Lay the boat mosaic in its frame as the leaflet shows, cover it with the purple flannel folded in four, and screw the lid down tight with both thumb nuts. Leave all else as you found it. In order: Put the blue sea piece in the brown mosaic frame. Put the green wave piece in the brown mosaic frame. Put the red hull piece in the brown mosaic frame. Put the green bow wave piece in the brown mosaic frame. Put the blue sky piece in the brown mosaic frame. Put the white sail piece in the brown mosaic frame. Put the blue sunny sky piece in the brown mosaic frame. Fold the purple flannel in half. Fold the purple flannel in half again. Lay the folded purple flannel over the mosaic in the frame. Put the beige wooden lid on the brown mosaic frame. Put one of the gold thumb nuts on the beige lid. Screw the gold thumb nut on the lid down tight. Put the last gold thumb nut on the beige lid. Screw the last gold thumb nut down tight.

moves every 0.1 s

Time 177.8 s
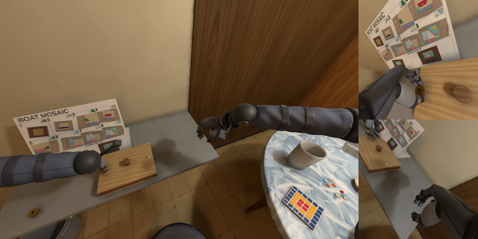C542 R530610338500600500428500570020t515529624i524565625m506564625r490540566l478539560e619545288 L411634315500600500579500438021t515474625i524439625m507437625r490457556l478458550e366553264

L500502499500499499500
L500502499
L500502500500500500500
L500502500
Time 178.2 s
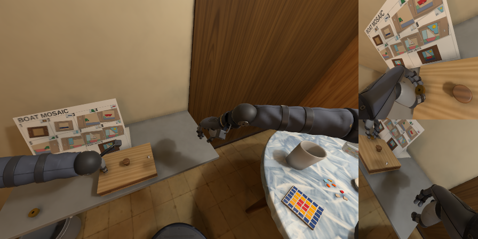C542 R530610338500600500428500570020t515529624i524564625m506564625r490540566l478539560e619545288 L411635315500600500579500439021t515474625i524439625m507437625r490457556l478458550e366554264

L500502500
L500502500t502485496
hold
L500502500
L500502500500500499500
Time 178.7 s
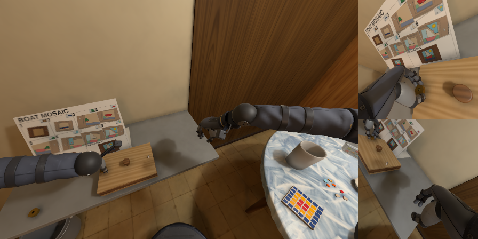C542 R530610338500600500428500570020t515529624i524564625m506564625r490540566l478539560e619545288 L411636315500600500579500439020t515473625i524439625m507436625r490457556l478458550e366554264

L500503500
hold
L500502500
L500501500
hold
L500502500
L500500500
hold
